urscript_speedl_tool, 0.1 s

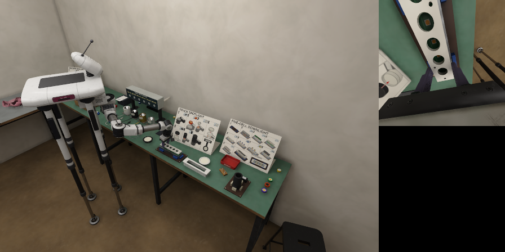R -202 1180 1425, -16 98 13, -62 0 -78, 46. Base. Camera 1247, 0 57 82, 100 0 0

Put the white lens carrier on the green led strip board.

speedl(in_tool([0.011, -0.001, 0.034, 0.00, 0.00, 0.00]), a=5)
rq_move(172)
set_base([0.000, 0.000, 0.00])
